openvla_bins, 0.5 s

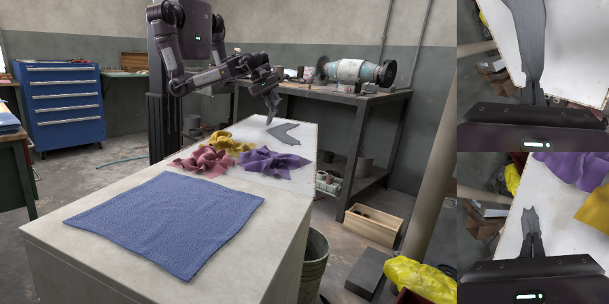R 182 -179 1162, 43 88 21, -88 46 -11, 3. L 244 -279 1446, 43 87 22, -70 18 69, 4. Base. Camera 1160, 4 -94 -34

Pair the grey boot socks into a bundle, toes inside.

130 146 133 128 128 128 8 130 146 134 128 128 128 9 128 128 128
